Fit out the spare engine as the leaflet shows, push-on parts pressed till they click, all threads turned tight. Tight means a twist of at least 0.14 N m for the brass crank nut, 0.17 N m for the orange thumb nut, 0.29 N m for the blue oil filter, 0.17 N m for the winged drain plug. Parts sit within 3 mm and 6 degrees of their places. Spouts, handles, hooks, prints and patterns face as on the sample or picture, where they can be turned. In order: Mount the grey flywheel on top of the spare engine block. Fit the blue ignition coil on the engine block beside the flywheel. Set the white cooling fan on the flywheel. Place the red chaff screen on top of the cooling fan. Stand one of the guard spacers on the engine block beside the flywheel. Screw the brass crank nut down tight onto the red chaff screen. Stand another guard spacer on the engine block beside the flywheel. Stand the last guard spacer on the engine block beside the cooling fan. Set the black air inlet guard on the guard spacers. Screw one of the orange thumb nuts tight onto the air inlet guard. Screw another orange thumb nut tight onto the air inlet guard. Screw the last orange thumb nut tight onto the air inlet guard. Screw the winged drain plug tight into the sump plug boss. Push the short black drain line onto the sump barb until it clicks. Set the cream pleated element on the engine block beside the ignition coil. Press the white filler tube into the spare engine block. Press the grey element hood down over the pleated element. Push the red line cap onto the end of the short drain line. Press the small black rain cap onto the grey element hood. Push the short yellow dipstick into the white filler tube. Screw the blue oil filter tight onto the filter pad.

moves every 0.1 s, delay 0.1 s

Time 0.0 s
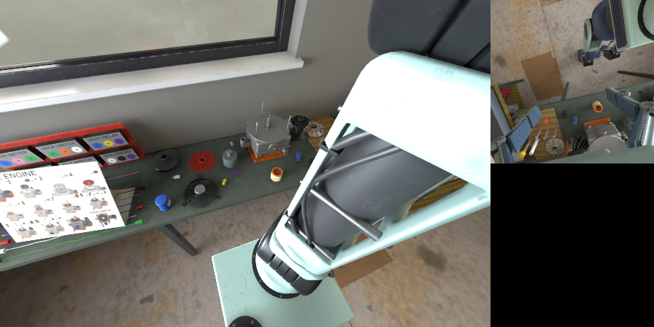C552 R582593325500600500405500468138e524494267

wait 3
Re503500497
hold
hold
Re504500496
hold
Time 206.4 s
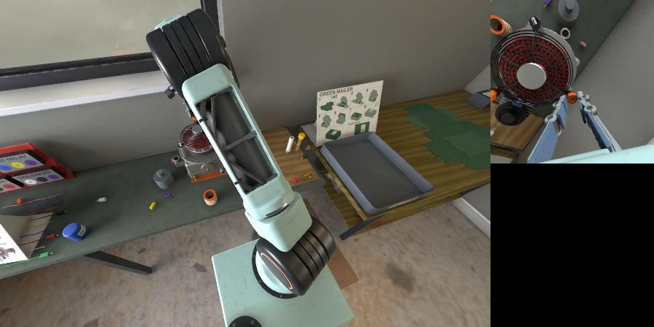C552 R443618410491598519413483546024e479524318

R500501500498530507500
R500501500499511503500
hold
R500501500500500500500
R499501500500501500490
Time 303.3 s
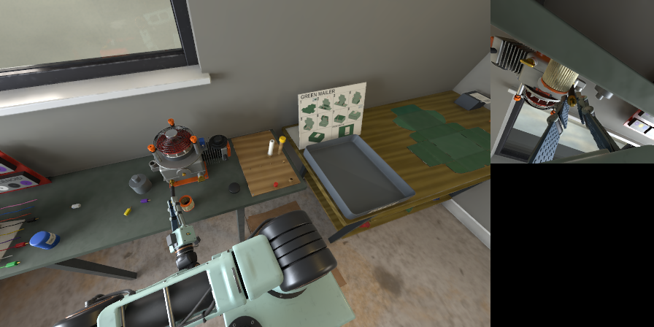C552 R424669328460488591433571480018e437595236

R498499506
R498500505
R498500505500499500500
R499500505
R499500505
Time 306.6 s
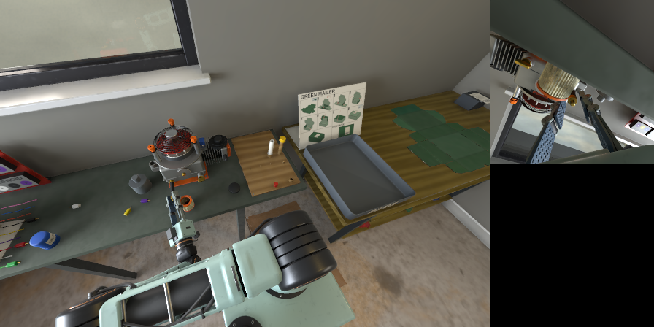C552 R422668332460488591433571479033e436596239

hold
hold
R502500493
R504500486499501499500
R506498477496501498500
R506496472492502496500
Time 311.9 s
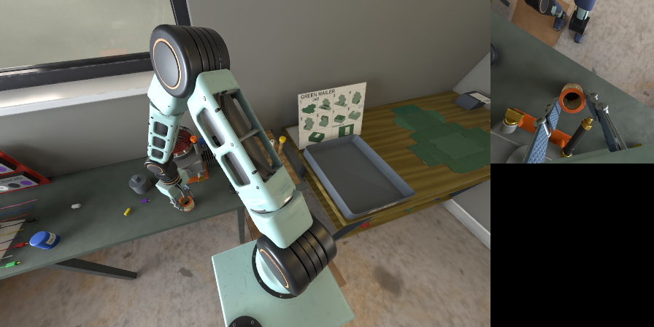C552 R434671331500600500454500411054e479526320

hold
R500500500500500500495
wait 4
R500494500
R500486500
R500473500
R500462501
R499453500
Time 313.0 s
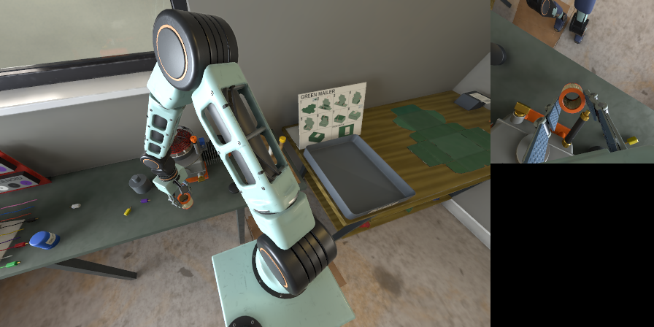C552 R434660331500600501454500411054e484520317

R500449500
R503448502
R509450506499500500500
R522460515e532483488
R534473524
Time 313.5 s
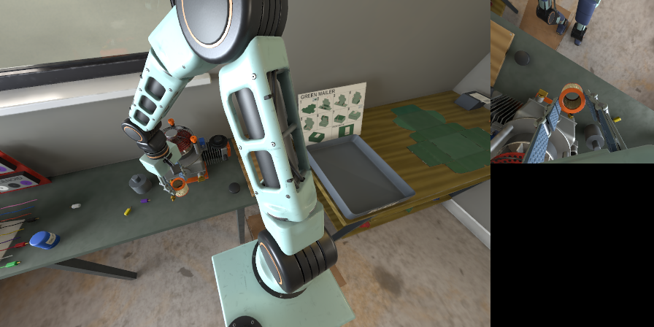C552 R436636333499600501454500411054e496509309

R541481530
R540484531
R533486539
R525488546
R517490550500501499500
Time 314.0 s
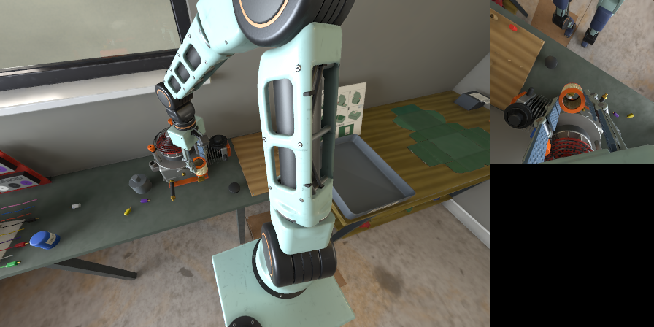C552 R456626352499600500454499411054e510504306

R514491552
R513492552
R512491551
R512491550
R511493547
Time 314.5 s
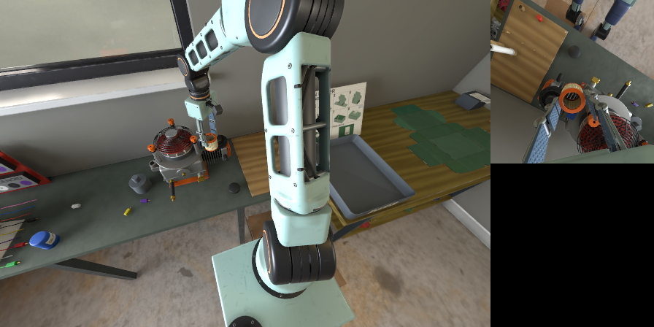C552 R463620380500600499454499411054e514511318

R509502537
R506510526
R503512513
R500510504
R500506500
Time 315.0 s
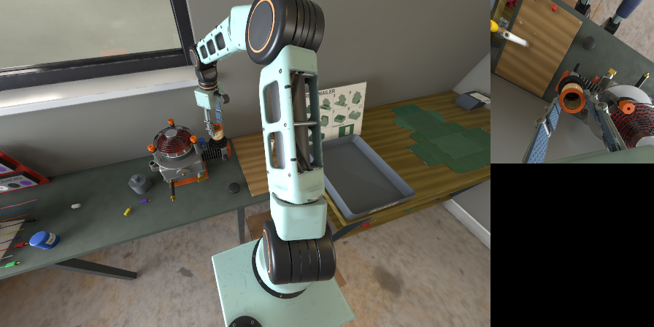C552 R467624394500600500454500411054e514520328

hold
R500500500
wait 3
R500501500
R499504500
R499506501
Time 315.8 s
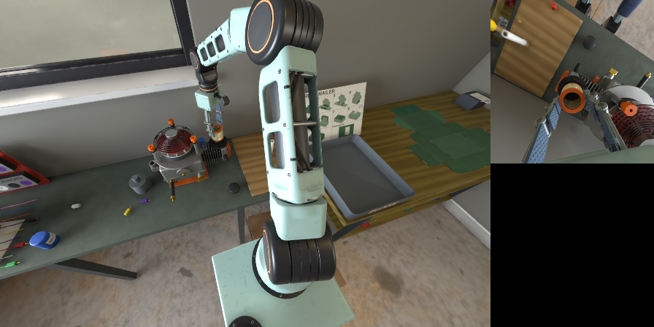C552 R467624394500600500454500411054e514520328

R499506501499500499500
R500505500
R500505500
R500506500
R500506500
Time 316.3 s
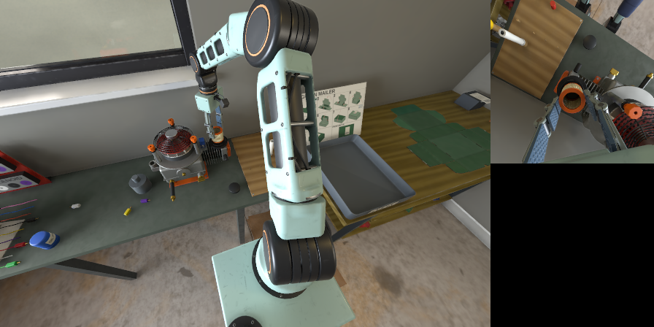C552 R466627395501600499454499411054e513521330

R500506500
R500505500e503502503
R500505500
R500504500
hold
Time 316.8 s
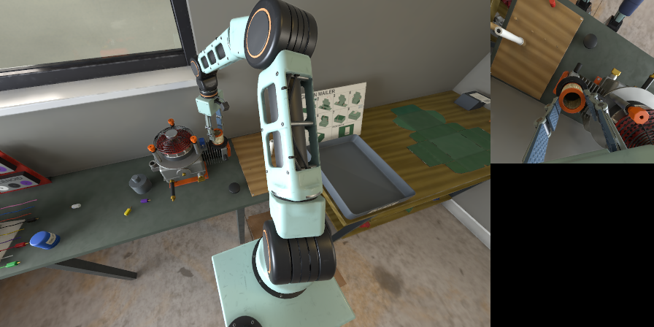C552 R466631395501600499454499411054e513523331

R500502500
hold
hold
R500500500
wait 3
R500500500500500500516
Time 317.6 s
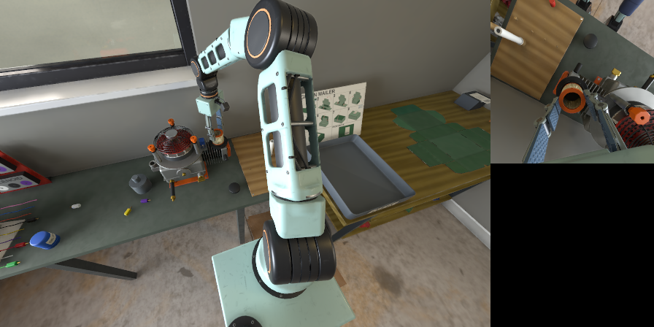C552 R466631395501600499454499411054e513523331

hold
hold
hold
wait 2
R499495500
R499488500500500500477
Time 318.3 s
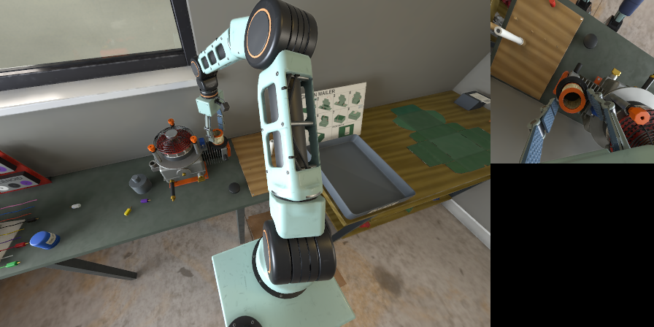C552 R467631395501600499454499411070e513522331

R499475500
R503466500501500501500
R517472502501500502500
R533485505501500503500
R544503507501500504500
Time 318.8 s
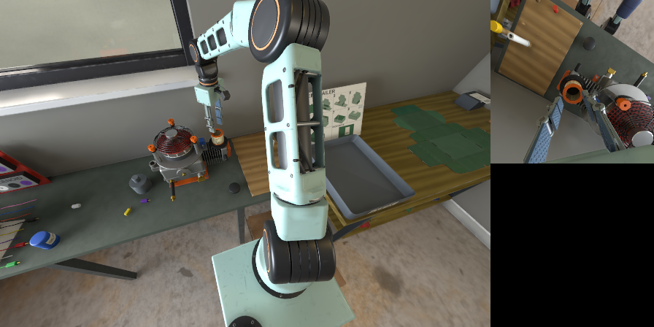C552 R469618395499600501454500411047e516517327

R548513508502500504500
R551517508502500503500
R551518507502500503500
R550518507501500503500
R551518507501500503500
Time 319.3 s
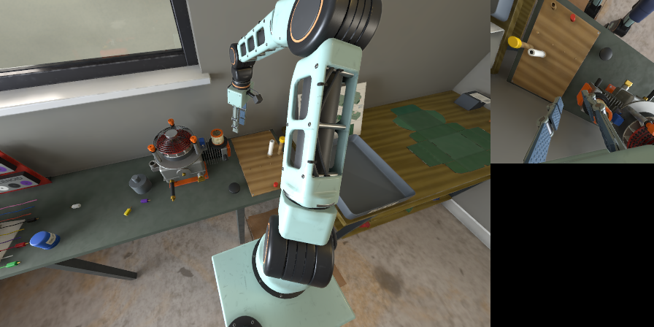C552 R495624399492600504454500411047e530515323

R550517507502499503500
R550517507502499503500e532509501
R549517507502500503500e531511502
R545518507502500502500e528512502
R533519505502500501500e521513504
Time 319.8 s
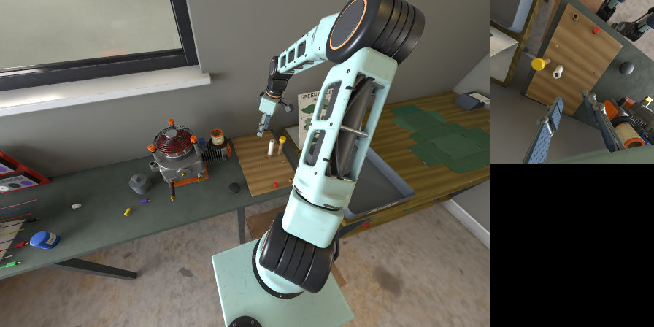C552 R522633403486599506455499411047e546520324

R521521503501500501500e513512506
R510518502e506509506
R503512501
R500506500
hold
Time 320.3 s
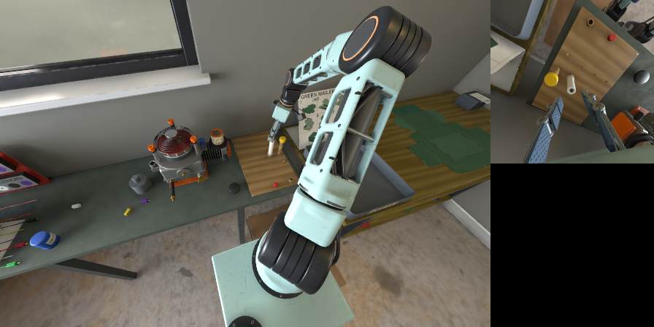C552 R533643405484598508455500411047e554525326

hold
hold
R499504500
R499510499
R500517499
R500521500
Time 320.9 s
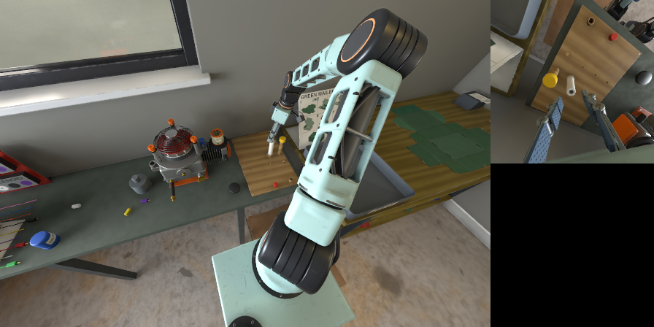C552 R532646404484598508455500411047e554527328

R500523500
R500521500
R500515500
R500509500
R500505500
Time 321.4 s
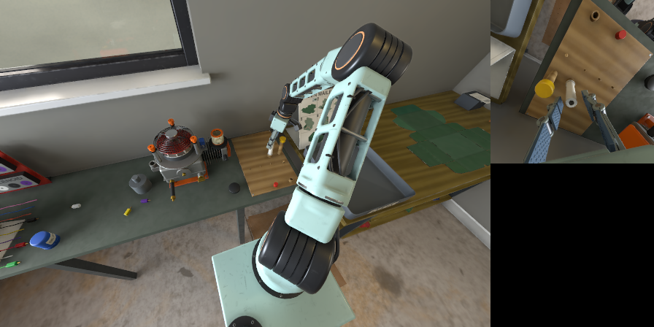C552 R532656404484598508455500411047e554531331

hold
hold
hold
R500499500500500500460
R500499500500500500460
R500500500500500500460
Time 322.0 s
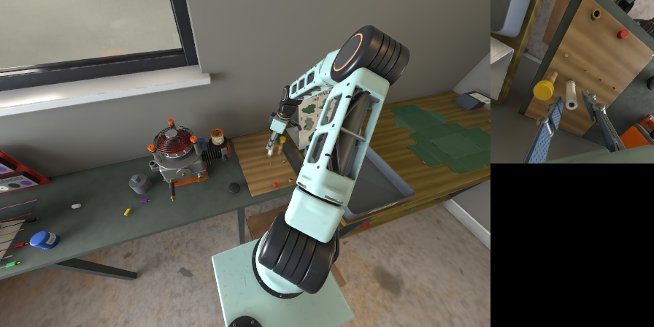C552 R532657404484598508455500411046e554532332

R500500500500500500463
hold
hold
hold
hold
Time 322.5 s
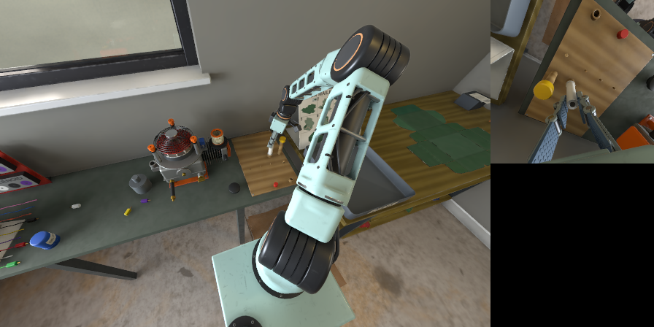C552 R532657404484598508455500411022e554532332

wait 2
R501494500
R501485500
R500471499
R499458500
R498449499499500500500
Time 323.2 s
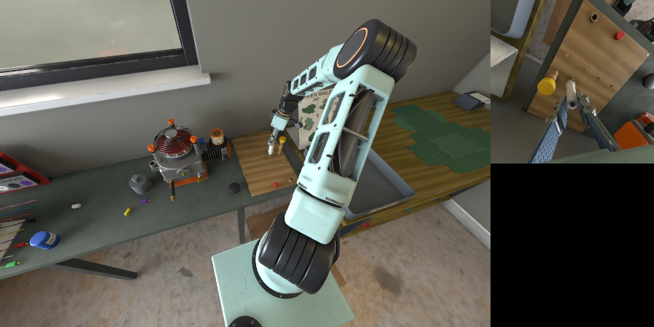C552 R532648404484598508454500411022e553526327

R497447499
R490446498
R480450495
R467457493
R457466491
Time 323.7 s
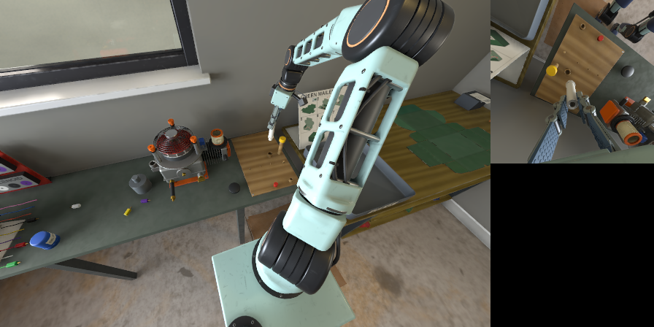C552 R528622403484598508454500411022e548516319

R451474489
R448480488
R448483488e482492493
R448483488e483493494
R449483488e482494495
